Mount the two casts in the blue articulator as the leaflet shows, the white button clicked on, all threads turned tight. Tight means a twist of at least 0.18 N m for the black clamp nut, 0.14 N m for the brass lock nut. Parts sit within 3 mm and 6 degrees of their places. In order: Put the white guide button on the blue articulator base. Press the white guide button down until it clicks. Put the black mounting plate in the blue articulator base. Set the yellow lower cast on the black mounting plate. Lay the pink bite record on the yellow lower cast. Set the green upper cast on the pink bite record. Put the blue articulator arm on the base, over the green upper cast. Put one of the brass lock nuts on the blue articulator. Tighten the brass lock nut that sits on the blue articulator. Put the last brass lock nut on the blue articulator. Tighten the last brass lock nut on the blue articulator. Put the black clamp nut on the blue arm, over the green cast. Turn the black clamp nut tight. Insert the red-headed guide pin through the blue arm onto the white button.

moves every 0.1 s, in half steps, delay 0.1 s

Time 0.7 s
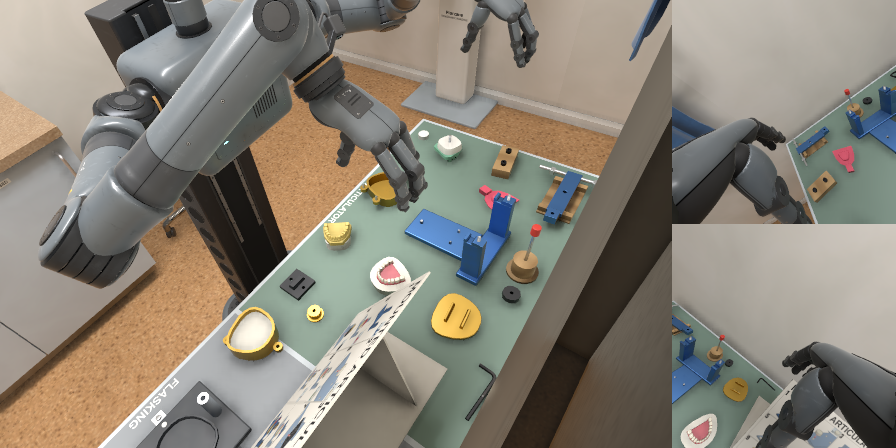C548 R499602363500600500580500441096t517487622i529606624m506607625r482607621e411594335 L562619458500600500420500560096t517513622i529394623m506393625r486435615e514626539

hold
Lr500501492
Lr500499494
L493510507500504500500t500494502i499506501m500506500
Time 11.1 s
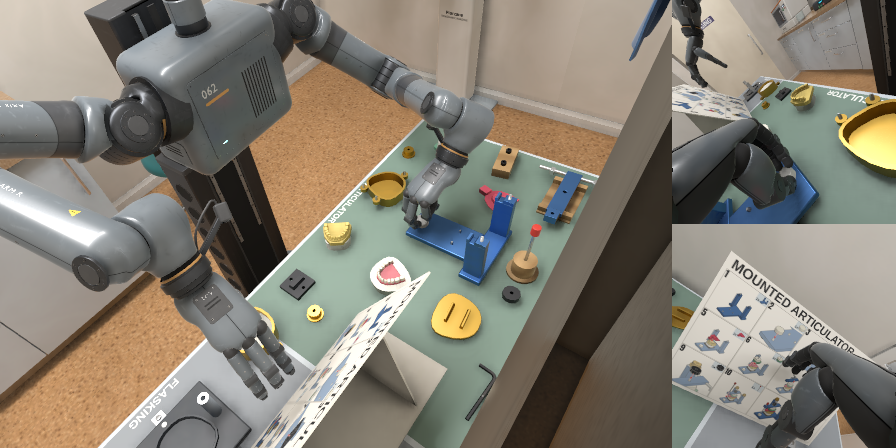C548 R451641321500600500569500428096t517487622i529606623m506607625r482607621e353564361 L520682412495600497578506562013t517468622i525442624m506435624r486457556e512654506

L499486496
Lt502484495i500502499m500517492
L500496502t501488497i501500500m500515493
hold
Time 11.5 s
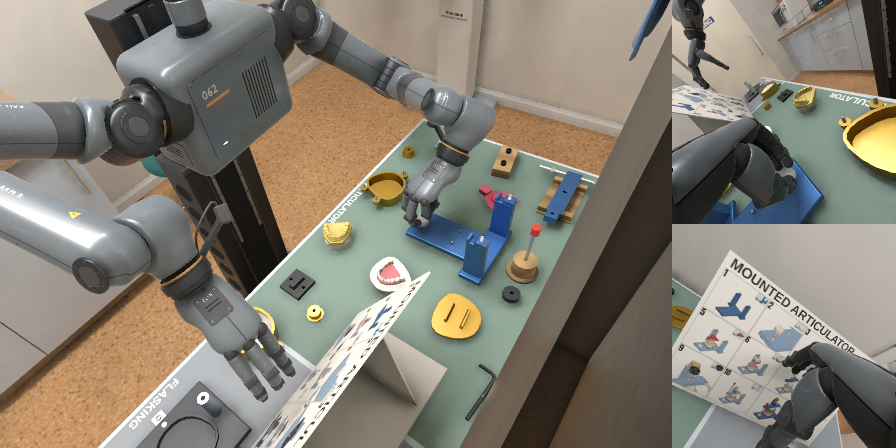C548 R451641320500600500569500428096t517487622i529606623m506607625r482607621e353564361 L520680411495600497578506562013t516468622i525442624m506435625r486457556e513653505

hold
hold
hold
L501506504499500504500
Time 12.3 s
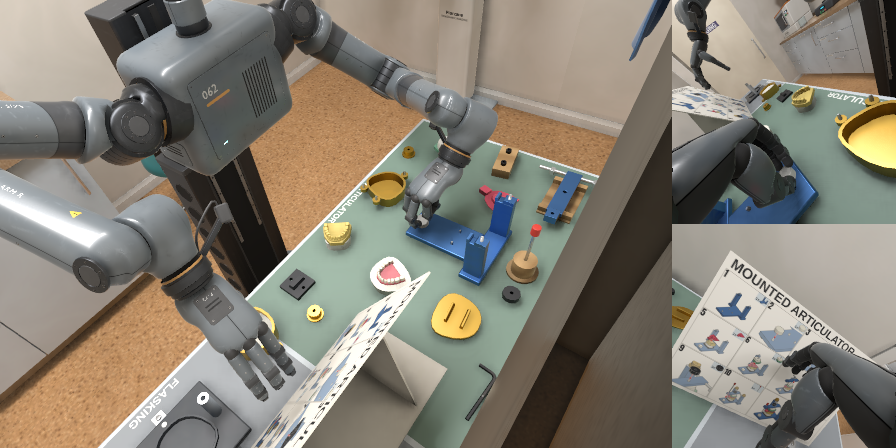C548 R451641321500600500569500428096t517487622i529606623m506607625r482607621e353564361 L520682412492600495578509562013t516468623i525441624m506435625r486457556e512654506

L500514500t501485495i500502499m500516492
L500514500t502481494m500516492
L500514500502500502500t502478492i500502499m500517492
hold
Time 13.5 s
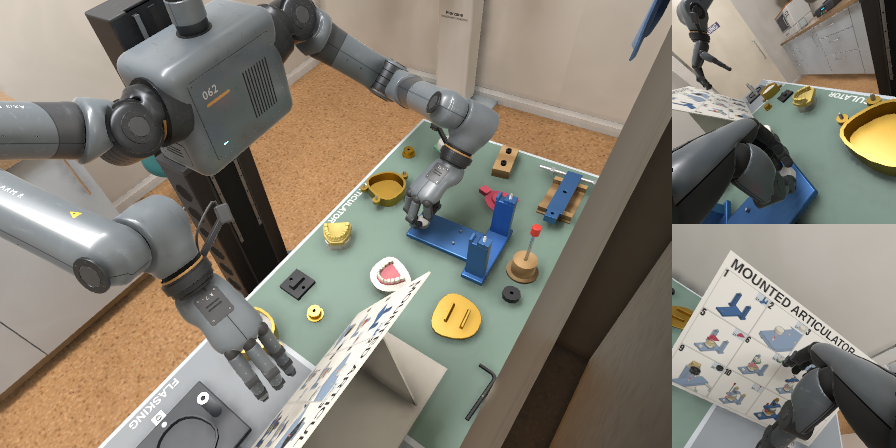C548 R451641321500600500569500428096t517487622i529606623m506607625r482607621e353564361 L520682411492600495578509562013t517468622i525442623m506435624r486457556e511655505

L499510496
L500512498t501484495i500501500m500517492
L500514500t501481494i500503500
Lt501479493m500517492
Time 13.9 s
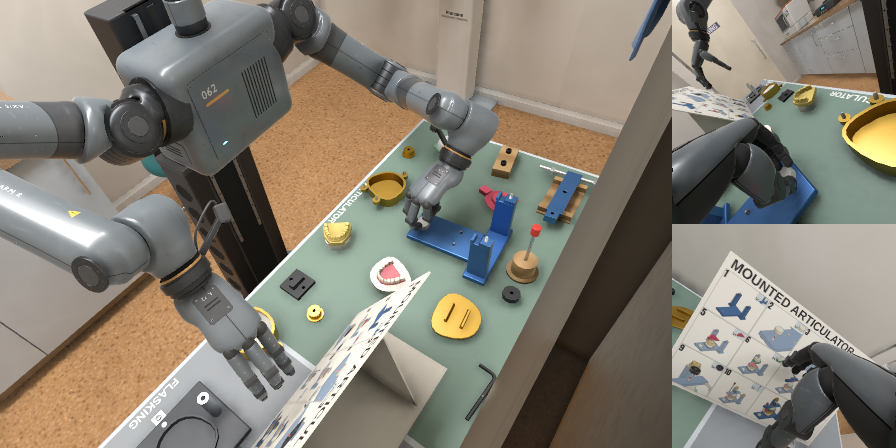C548 R451641321500600500569500428096t517487622i529606623m506607625r482607621e353564361 L520682411492600495578510562014t517469623i525442623m506435624r486457556e511655504

hold
hold
L501502504
L501492504
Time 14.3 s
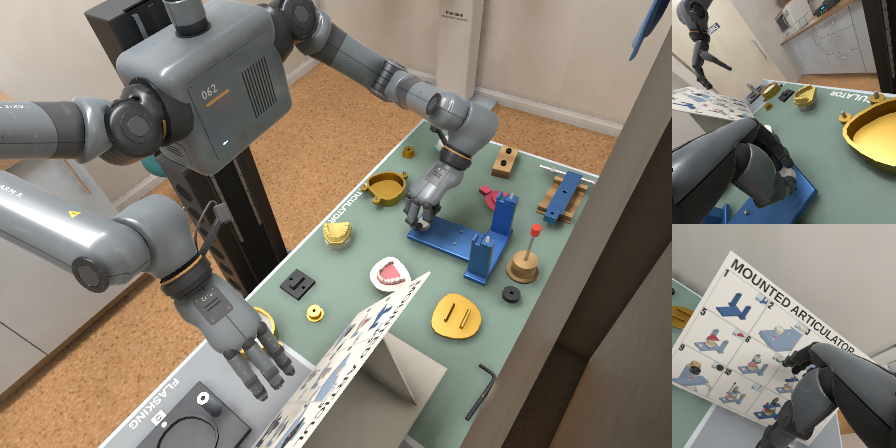C548 R451641321500600500569500428096t517487622i529606623m506607625r482607621e353564361 L520682411492600495578510562013t517469623i524443624m506435624r486457556e511655504

L500488502
L500486500t502478492i500504498m500520490
L498490500
Lt501486496i500501500m500518492
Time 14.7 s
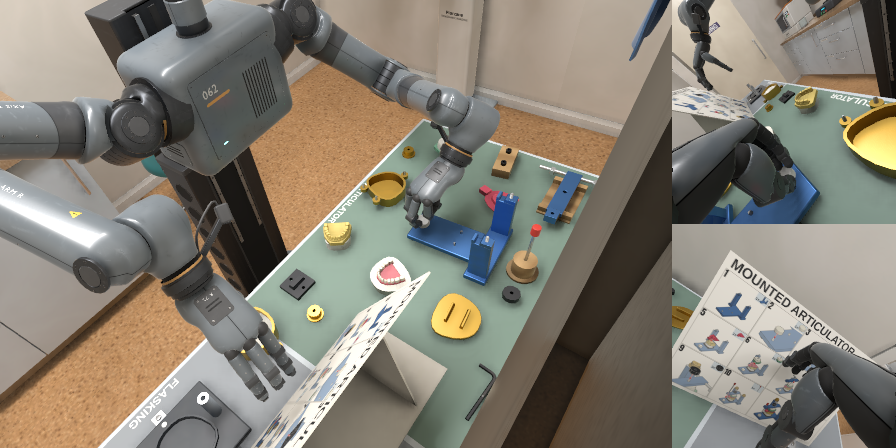C548 R451641321500600500569500428096t517487622i529606623m506607625r482607621e353564361 L520680411492600496578509562012t516467623i525442624m506434625r486457556e512655504

Lt501487496
Lm500517492
hold
hold
L502500502495500505500
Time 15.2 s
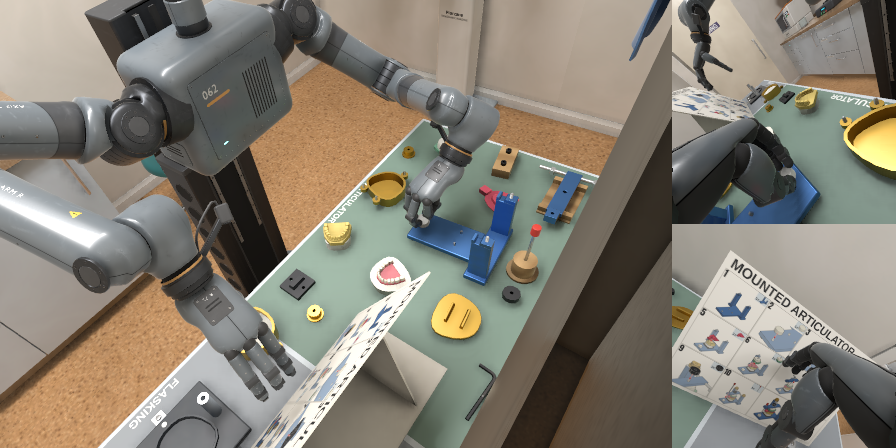C548 R451641321500600500569500428096t517487622i529606623m506607625r482607621e353564361 L520680411492600496578509562013t516468623i524442624m506435625r486457556e512654504

L505502503487500510500
L505504505485500512500
L505504505485500512500
L505502503487500510500
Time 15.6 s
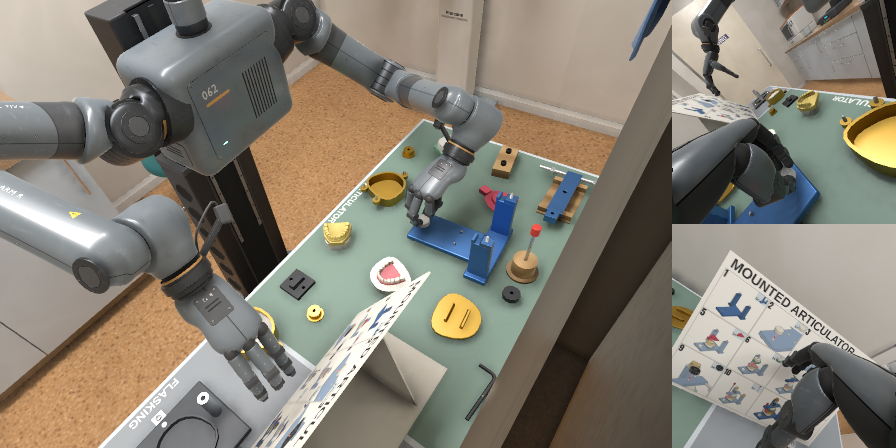C548 R451641321500600500569500428096t517487622i529606623m506607625r482607621e353564361 L521680411486598489577518561013t516468623i524442624m506435625r486457556e510656506

L502502502491500507500
L502502502495500505500
L502502502494500503500
L500502502496500503500
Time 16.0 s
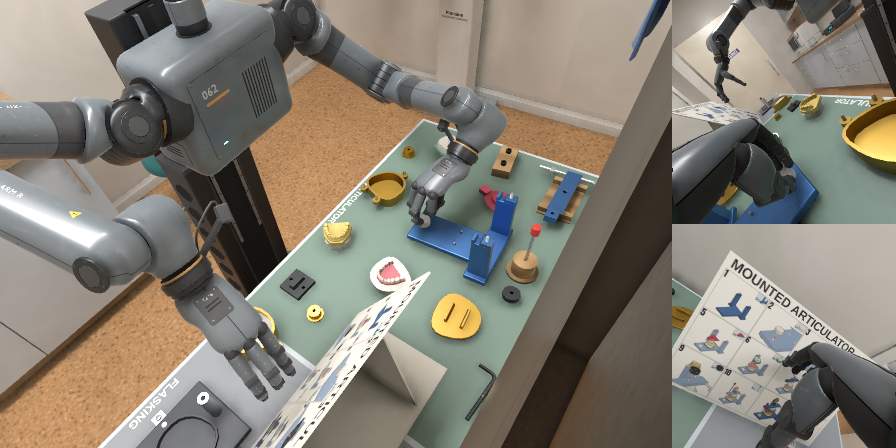C548 R451641321500600500569500428096t517487622i529606623m506607625r482607621e353564361 L521681412480596481575527560013t516468623i524442624m506435625r486457556e508657507

hold
L500500500
hold
hold
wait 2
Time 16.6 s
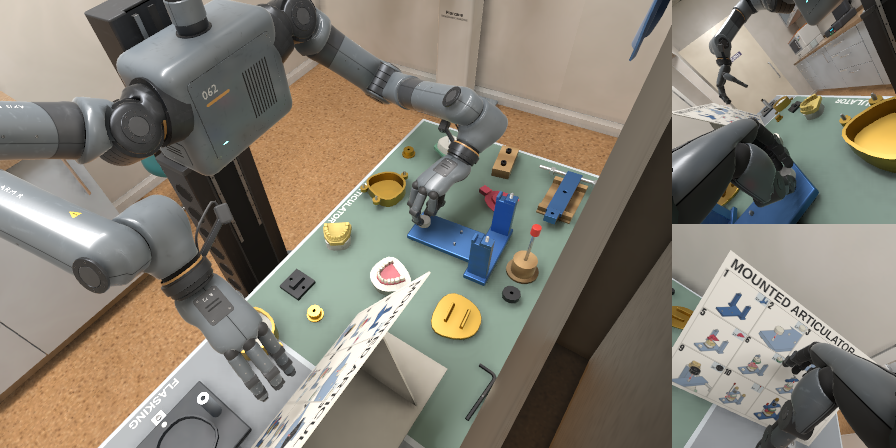C548 R451641321500600500569500428096t517487622i529606623m506607625r482607621e353564361 L521681412479596480575529559013t516468623i524442624m506435625r486457556e508658507

hold
L500502500
L500504500
L498504500
L498504500t501485496m500518492
L500506500t501483494i500502499m500519491
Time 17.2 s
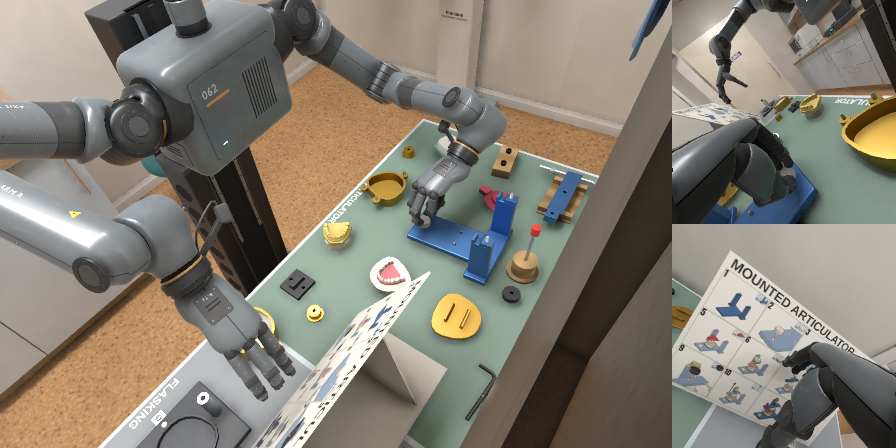C548 R451641321500600500569500428096t517487622i529606623m506607625r482607621e353564361 L521681412479596480575529559013t516468623i524442624m506435625r486457556e508658507

hold
Lt502482494i500503499m500520490
Li500503499
Lt501487497i500502500m500518492
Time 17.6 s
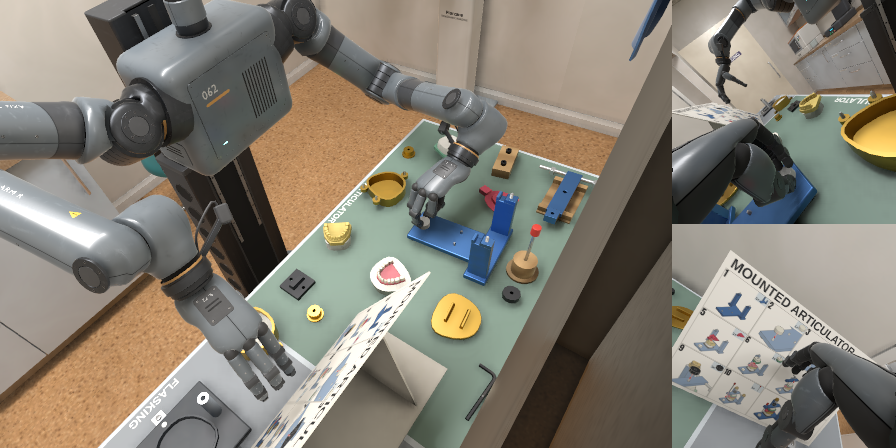C548 R451641321500600500569500428096t517487622i529606623m506607625r482607621e353564361 L521682412479596480575529559012t517467623i525442624m506435625r486457556e508658507

hold
Lt501490497i500501500m500514494
Lt500496499m500504498
L500502500t500500499i500499500m500499500
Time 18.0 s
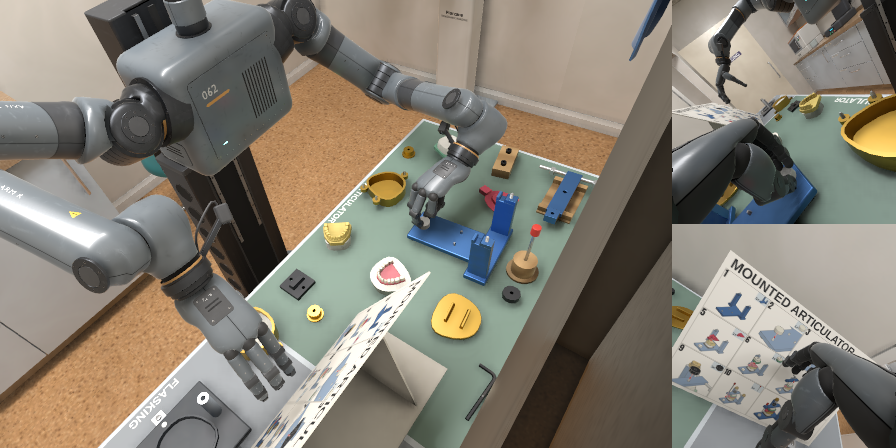C548 R451641321500600500569500428096t517487622i529606623m506607625r482607621e353564361 L521682412479596480575529559013t517468623i524442624m506435626r486457556e508658507

Lt500501500i500498500m500498500
Lt500502500i500497500m500498500
L500498500t500502500i500497500m500497500
L500496500t500503500i500497500
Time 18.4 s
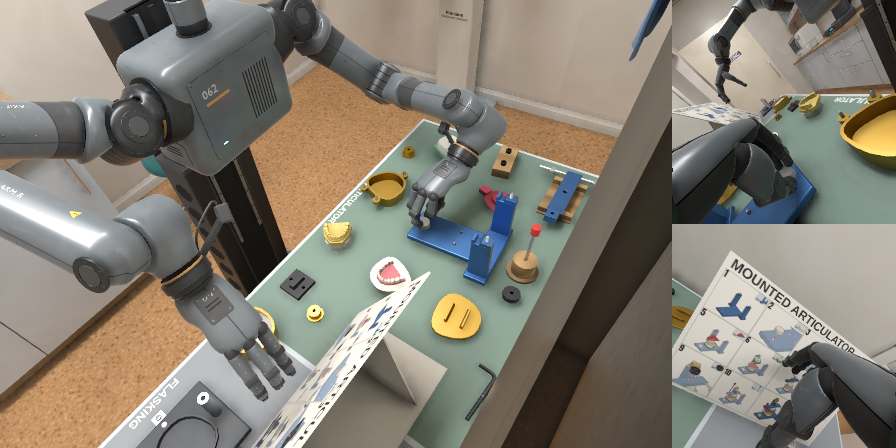C548 R451641321500600500569500428096t517487622i529606623m506607625r482607621e353564361 L521682412479596480575529559017t517469623i525440624m506433626r486457556e508658507

L499492496505500495500i500496500m500499500r500501502
L497490492511500488500t500502500i500496500m500501499r500502505
L497490490514500484500i500496500r500503506
L495490491516500484500t500501500r500502507
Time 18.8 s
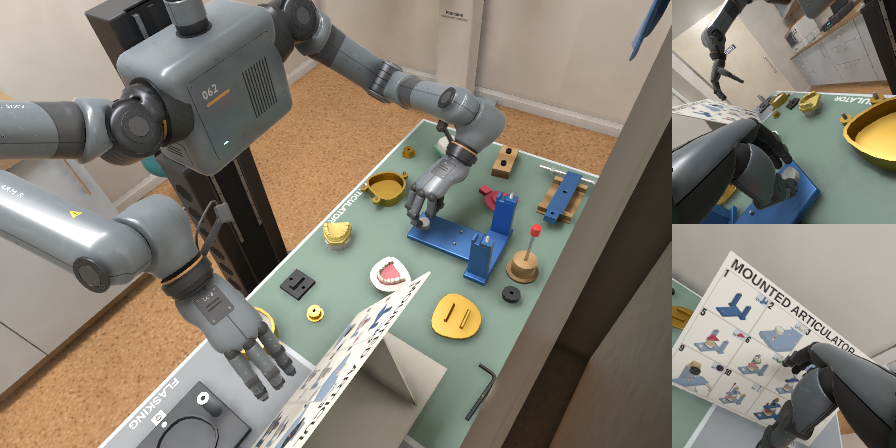C548 R451641321500600500569500428096t517487622i529606623m506607625r482607621e353564361 L521681411485598485577521561022t517472623i525435624m506432625r487458559e509657506

L495490491518500483500r500501505
L497490492516500484500r500500504
L499494496511500488500
hold
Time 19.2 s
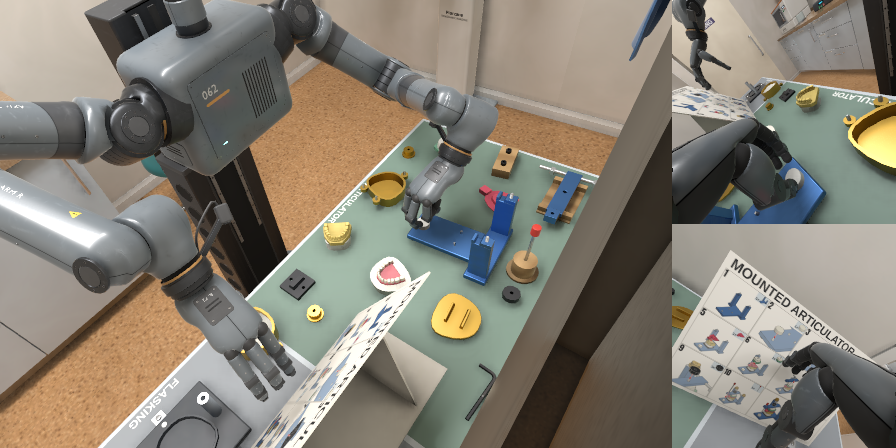C548 R451641320500600500569500428096t517487622i529606623m506607625r482607621e353564361 L521679409497600497578504562023t516473623i525434624m506432625r487460566e513654503

L500500500
Lt500501501
Lt500498501i500501501m500503500
Lt500496500i500504500m500505500
Lt500494500m500505500
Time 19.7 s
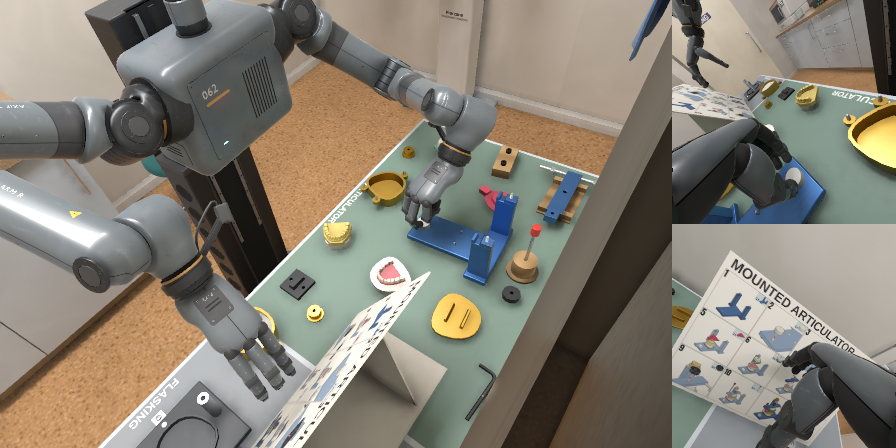C548 R451641321500600500569500428096t517487622i529606623m506607625r482607621e353564361 L521679409498600498578503562023t516473624i525434624m506433625r487460566e514653502

Lt500494500i499506500m500505500
Lt500495500m500505500
Lt500496500i500505500m500505500
Lt501495499i500502499m500503499
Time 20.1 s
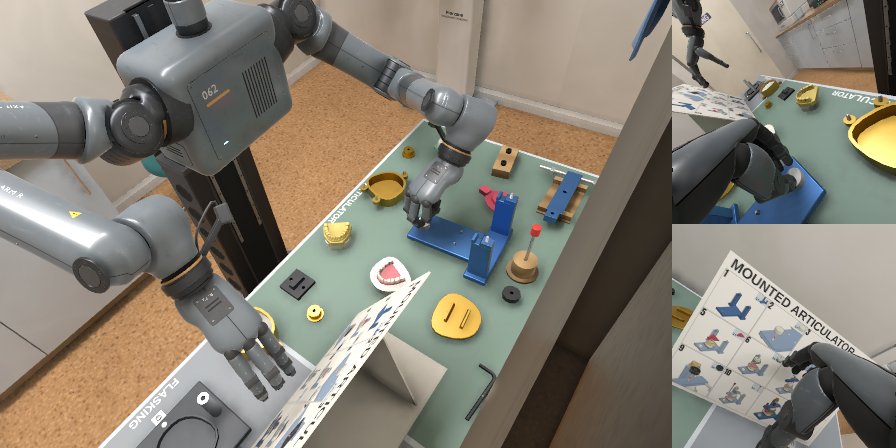C548 R451641321500600500569500428096t517487622i529606623m506607625r482607621e353564361 L521679409498600498578503562010t516466624i525439625m506439625r487460566e514653502

Lt502486495i499507497m500506497r500500498
Lt501496499i500502500m500502499r500500501
Lt501492497i500504499m500504498r500500498
L500502500t500495498i500503499m500503499r500500497
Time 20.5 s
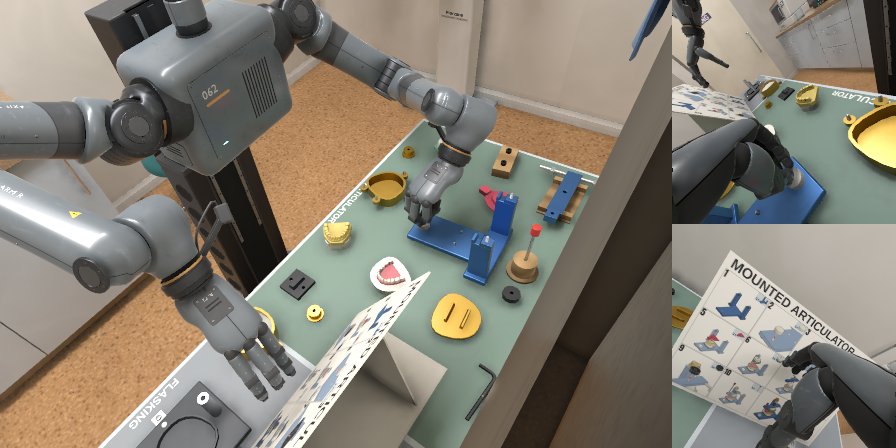C548 R451641321500600500569500428096t517487622i529606623m506607625r482607621e353564361 L521679409498600498578503562000t518457621i524444623m506445623r487460565e514653502

L500504500t499506502i500499501m500498502r500500501
L500506500i500498501
L500510500
L500512500
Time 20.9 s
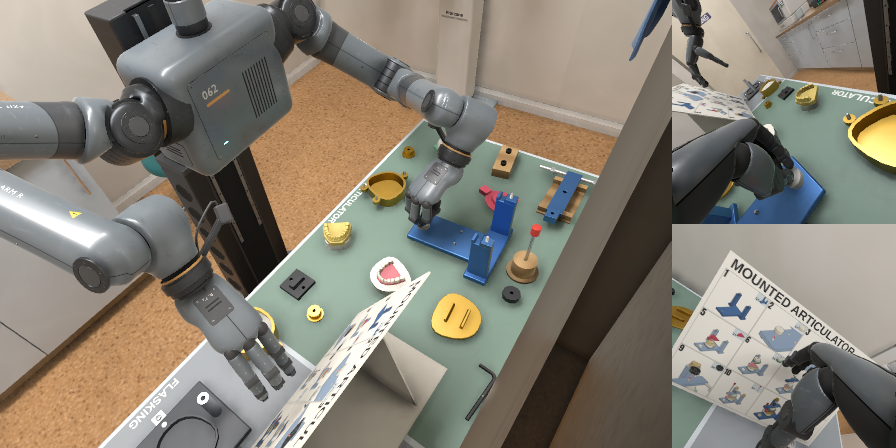C548 R451641321500600500569500428096t517487622i529606623m506607625r482607621e353564361 L521680409498600498578503562000t517461623i524443624m506444624r487460566e513653503

L500514500
L498518502
L498522502m500499500
L500526502
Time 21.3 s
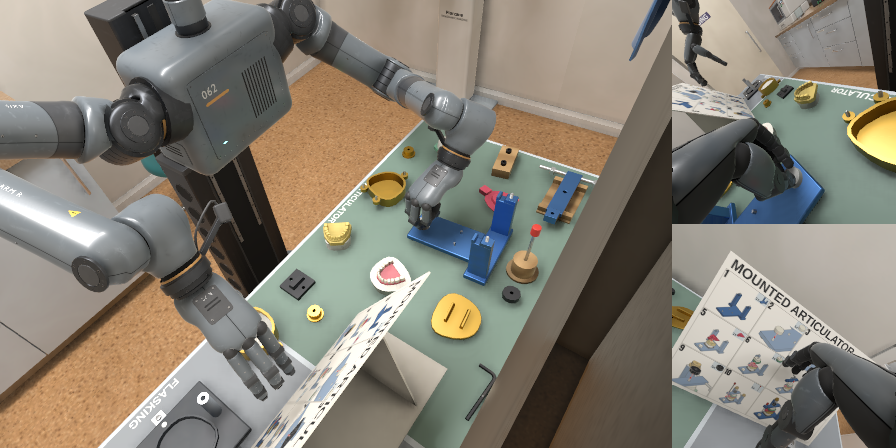C548 R451640321500600500569500428096t517487622i529606623m506607625r482607621e354564361 L521681409498600497578503562004t517464624i524443624m506444624r487460567e513654503

L500526500
hold
L500526500501500504500
Lt501502501
L500524500t501505501i500497500m500497500
L498512500t501512501i501491500m500491500
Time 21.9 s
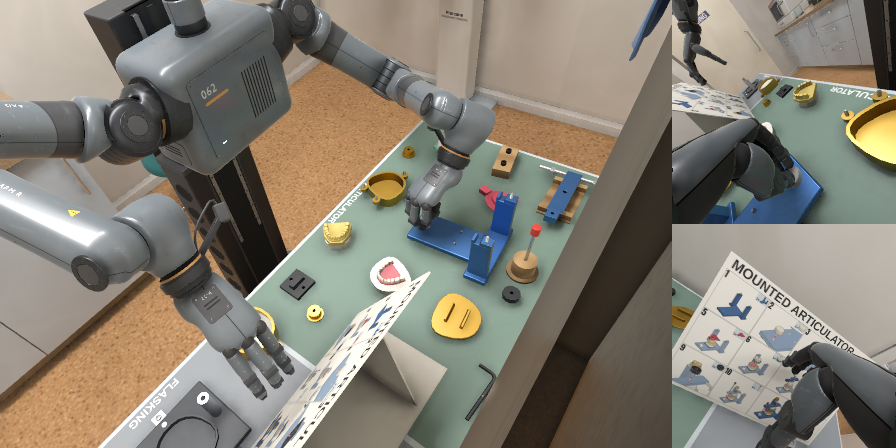C548 R451641321500600500569499428096t517487622i529606623m506607625r482607621e354564361 L521681409499600497578503562003t517462623i524443624m506443625r487460567e513654503

L498496500t501519500i501488500m500488500
L500484500t501520500i501490500
L502474502t500510500
L500478502t499500500m500498500
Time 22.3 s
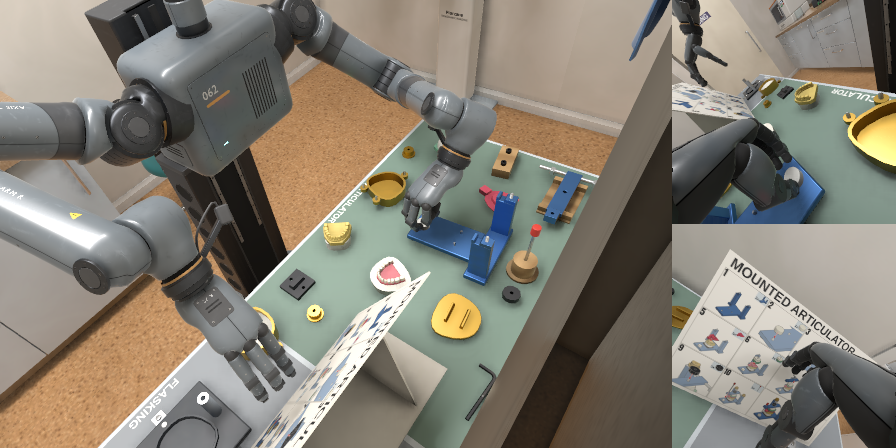C548 R451641320500600500569500428096t517487622i529606623m506607625r482607621e353564361 L521680409497600498578503562029t518478623i525432624m506432624r487460567e513653503

L498488500t499496500
Lt500496500
L500498500
hold
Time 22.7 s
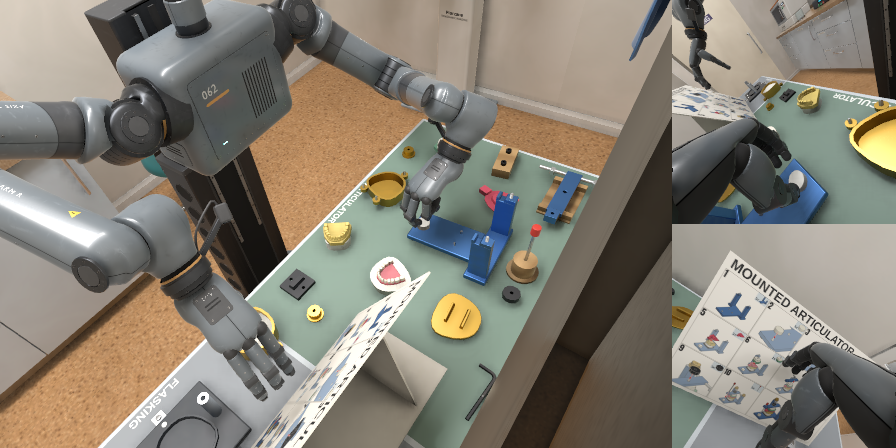C548 R451641321500600500569500428096t517487622i529606623m506607625r482607621e353564361 L521677409497600498578504562031t517478623i526430624m506430624r487460567e514653502

Lt500499500
L500496500t500503500i500496500m500496500
L500480500t500509500i501491500m500491500
L498462498t500514500i501486500m500486500
